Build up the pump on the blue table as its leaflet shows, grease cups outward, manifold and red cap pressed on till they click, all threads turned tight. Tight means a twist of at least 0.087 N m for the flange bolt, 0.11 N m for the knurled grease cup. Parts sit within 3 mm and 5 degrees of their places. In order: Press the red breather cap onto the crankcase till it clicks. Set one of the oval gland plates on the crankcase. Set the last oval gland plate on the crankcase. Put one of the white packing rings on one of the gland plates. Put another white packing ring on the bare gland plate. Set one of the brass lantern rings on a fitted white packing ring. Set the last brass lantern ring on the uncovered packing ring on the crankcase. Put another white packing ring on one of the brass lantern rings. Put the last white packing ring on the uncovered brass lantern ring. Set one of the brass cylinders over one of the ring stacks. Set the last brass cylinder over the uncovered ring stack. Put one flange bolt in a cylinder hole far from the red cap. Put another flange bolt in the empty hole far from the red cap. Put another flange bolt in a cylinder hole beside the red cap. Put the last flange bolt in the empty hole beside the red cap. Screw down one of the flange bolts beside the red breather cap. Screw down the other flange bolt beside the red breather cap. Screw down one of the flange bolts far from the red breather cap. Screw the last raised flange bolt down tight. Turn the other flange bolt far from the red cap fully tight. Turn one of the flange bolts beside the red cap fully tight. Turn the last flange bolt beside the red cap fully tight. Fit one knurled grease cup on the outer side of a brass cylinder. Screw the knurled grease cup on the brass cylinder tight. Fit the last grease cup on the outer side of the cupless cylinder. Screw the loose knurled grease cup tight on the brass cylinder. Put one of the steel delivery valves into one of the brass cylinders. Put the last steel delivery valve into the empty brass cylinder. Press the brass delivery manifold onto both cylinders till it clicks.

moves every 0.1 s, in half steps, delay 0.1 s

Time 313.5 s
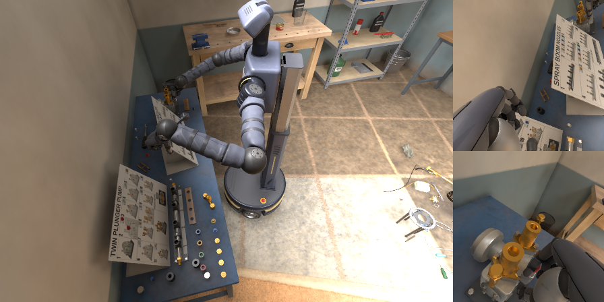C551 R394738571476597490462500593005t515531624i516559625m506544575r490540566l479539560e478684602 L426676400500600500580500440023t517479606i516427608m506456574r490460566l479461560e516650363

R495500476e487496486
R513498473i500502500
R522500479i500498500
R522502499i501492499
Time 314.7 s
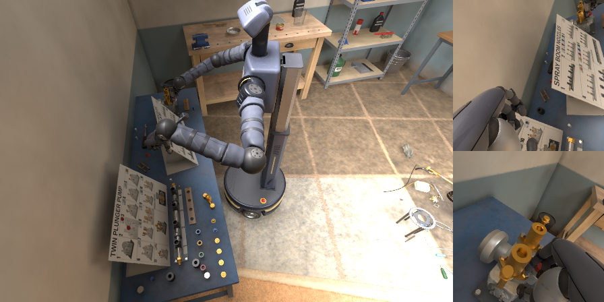C551 R395738568476597491463499593011t515532624i515571627m506544575r490540566l479539560e478684601 L426676400500600500580500440023t517479606i516427608m506456574r490460566l479461560e516650363

R516502519i501489498
R492500522i501490498
R473500516i500498500
R476498495i500501500
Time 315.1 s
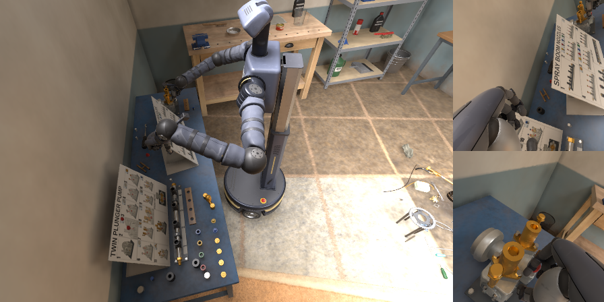C551 R394738571476597490462500593005t515531624i516560625m506544575r490540566l479539560e478683602 L426676400500600500580500440023t517479606i516427608m506456574r490460566l479461560e516650363

R495500476
R512500471i500501500
R522500479i500498500
R524502499i500492499
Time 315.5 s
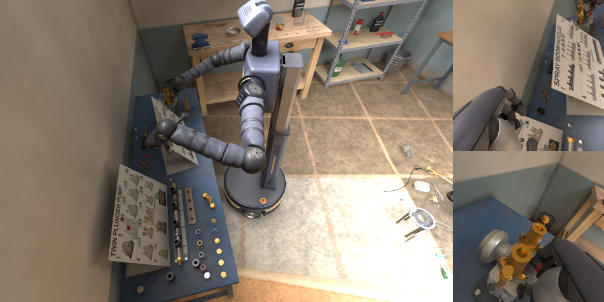C551 R395738568476597491463500593011t515531624i515571627m506544575r490540566l479539560e477684601 L425676401500600500580500440023t517479606i516427608m506456574r490460566l479461560e516650363

R516502519i501489498
R493500524i501490498
R471500518i500498499
R476500493i500501500e483492485
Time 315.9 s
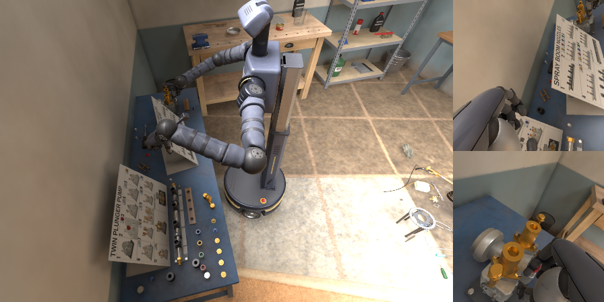C551 R394738571476597490462500593005t515531624i516559625m506544575r490540566l479539560e478684602 L426676400500600500580500440023t517479606i516427608m506456574r490460566l479461560e516650363

R495500475i500503501
R513500473
R522500479
R524502499i501492498
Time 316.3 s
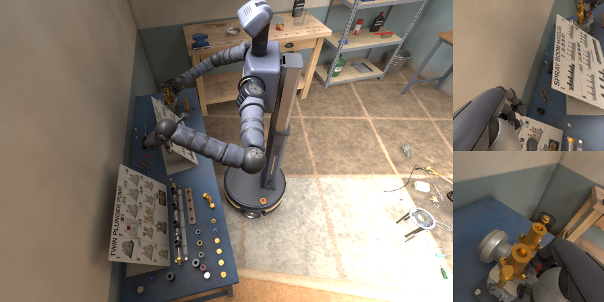C551 R395738568476597491463499593011t515532624i515571627m506544575r490540566l479539560e477684601 L426676400500600500580500440023t517479606i516427608m506456574r490460566l479461560e516650363

R516502519i501489498
R493500524i501489497
R473500518i500498499
R476500493i500501500
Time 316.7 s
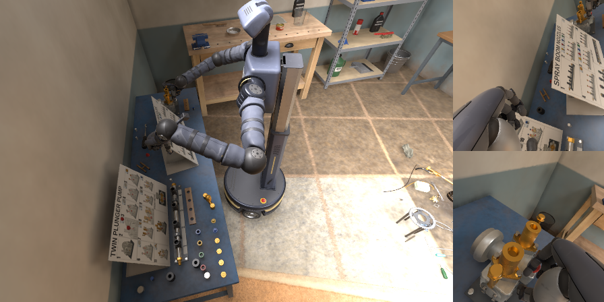C551 R394738571476597490462500593005t515531624i516559624m506544575r490540566l479539560e478683603 L426676400500600500580500440023t517479606i516427608m506456574r490460566l479461560e516650363

R495500475i500503501
R512498471i500502501
R522500479
R525502501i500492499e511496516
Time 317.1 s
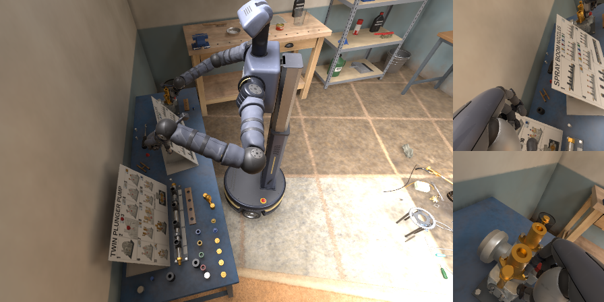C551 R395738567476597491463499593011t515532624i515571627m506544575r490540566l479539560e478684601 L425676400500600500580500440023t517479606i516427608m506456574r490460566l479461560e516650363

R516502519i501488498
R493500524i501489498
R471502520i500498499
R473500510i500502500
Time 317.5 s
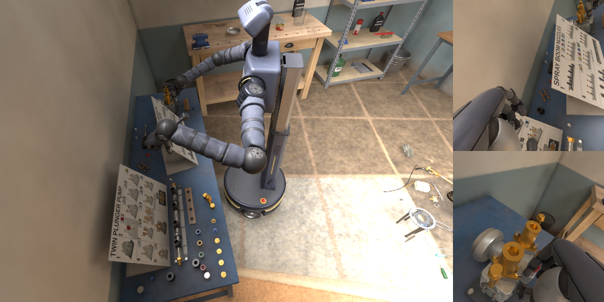C551 R394738571476597490462500593005t515531624i516559625m506544575r490540566l479539560e478683603 L426676400500600500580500440023t517479606i516427608m506456574r490460566l479461560e517650363

hold
hold
R502498500
hold
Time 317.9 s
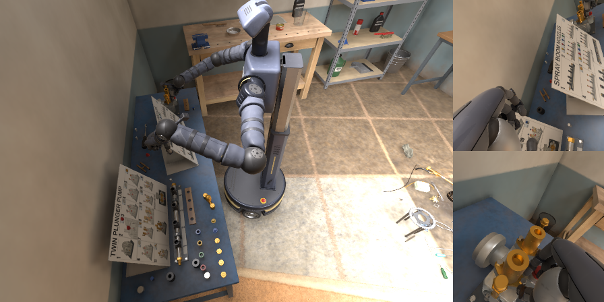C551 R393738571476597490462500593006t515531624i516562625m506544575r490540566l479539560e478683602 L426676400500600500580500440023t517479606i516427608m506456574r490460566l479461560e517650363

hold
R501500485
R506500470
R514500470
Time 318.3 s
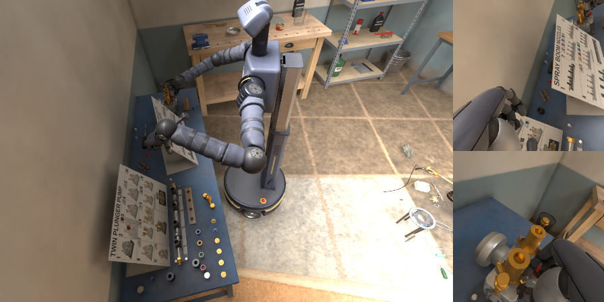C551 R393738569476597490462500593008t515531624i515565626m506544575r490540566l479539560e477683601 L426676400500600500580500440023t517479606i516427608m506456574r490460566l479461560e516650363

R520500479
R523502501i501492499
R518502519i501489498
R494500522i501489498
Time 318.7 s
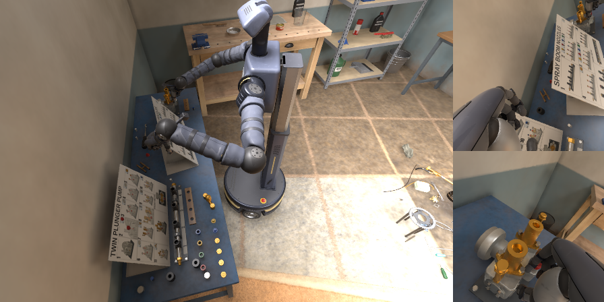C551 R397738569476597490462500593007t515531624i516563626m506544575r490540566l479539560e479684603 L426676400500600500580500440023t517479606i516427608m506456574r490460566l479461560e516650363

R471500516i500498499e489488496
R474500495i500502500
R493500477
R512500471
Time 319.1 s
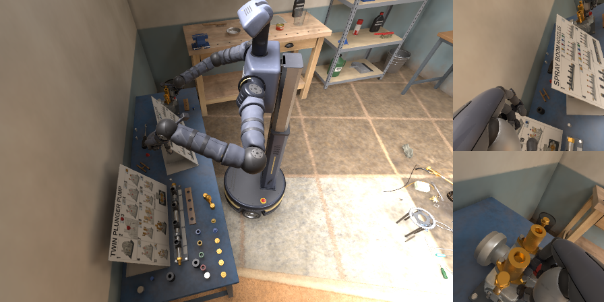C551 R393738569476597490462500593008t515531624i515565625m506544575r490540566l479539560e477683601 L425676400500600500580500440023t517479606i516427608m506456574r490460566l479461560e516650363

R522498479i500498500
R525502501i500492499
R516502519i501488499
R493500524i501490498
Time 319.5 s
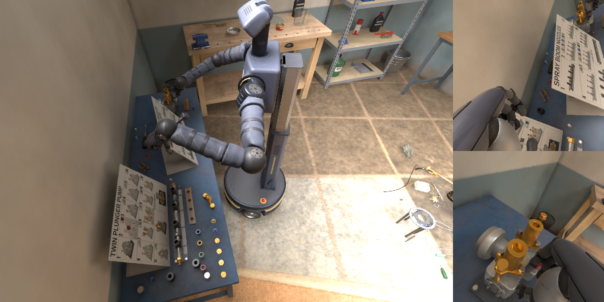C551 R397738569476597490462500593007t515531624i515563626m506543575r490540566l479539560e479684603 L426676400500600500580500440023t517479606i516427608m506456574r490460566l479461560e516650363

R471498518i500498500
R476500493i500502500
R495500475
R513500473
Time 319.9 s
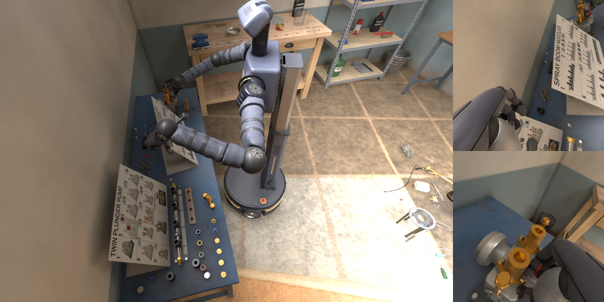C551 R393738569476597490462500593008t515531624i515565626m506544575r490540566l479539560e477684601 L425676400500600500580500440023t517479606i516427608m506456574r490460566l479461560e516650363

R522500479
R524502499i501492498e510496516
R516502519i501489498
R493498524i501490498
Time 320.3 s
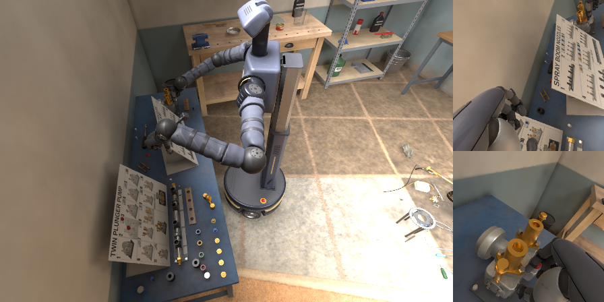C551 R397738569476596490462500593007t515531624i516563625m506544575r490540566l479539560e479683603 L426676400500600500580500440023t517479606i516427608m506456574r490460566l479461560e516650363

R471500520i500498500
R473500510i500501500
Ri500503501
hold
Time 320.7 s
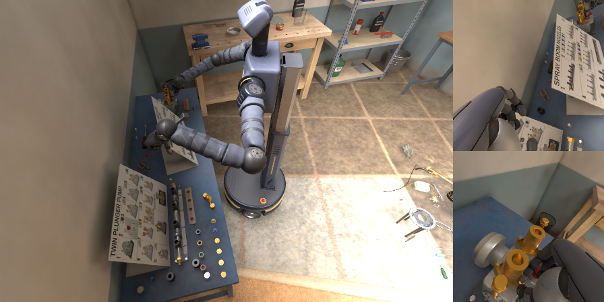C551 R393738572476597490462500593006t515531624i516561625m506544575r490540566l479539560e478683602 L425676400500600500580500440023t517479606i516427608m506456574r490460566l479461560e516650363

R502498500
hold
hold
R500482500
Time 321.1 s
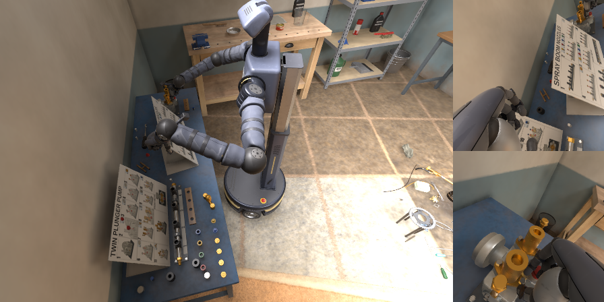C551 R393738572476597490462500593007t515531624i516562626m506544575r490540566l479539560e478683602 L426676400500600500580500440023t517479606i516427608m506456574r490460566l479461560e516650363

R498458502
R494434522496498499500
R490422543491496496500e505456536
R486428568486496493500
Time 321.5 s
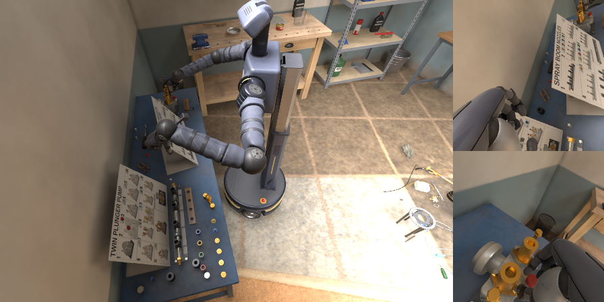C551 R392726576477597487461503592006t515531624i516562626m506544575r490540566l479539560e478677607 L426676400500600500580500440023t517479606i516427608m506456574r490460566l479461560e516650363

R480448582484496493500
R483500567487496495500
R490544539491498496500
R497562517
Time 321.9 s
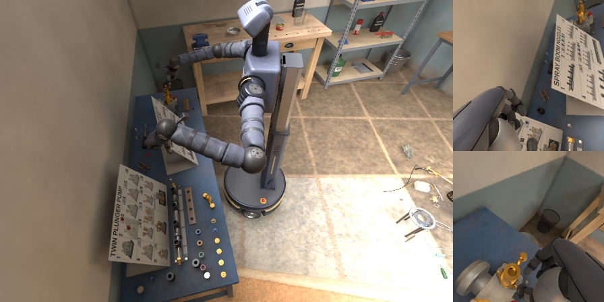C551 R389724589482596477459514590006t515531624i516562626m506544575r490540566l479539560e481674611 L426676400500600500580500440023t517479606i516427608m506456574r490460566l479461560e516650363

R501556504
R502542500
R502530500
R500514500
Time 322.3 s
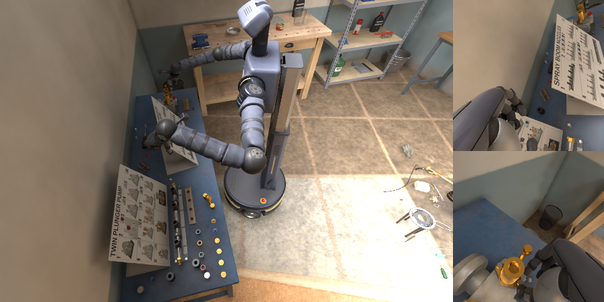C551 R389733589482596477459514590006t515531624i516562626m506544575r490540566l479539560e482678610 L426676400500600500580500440023t517479606i516427608m506456574r490460566l479461560e516650363

hold
hold
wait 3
R500498500
hold
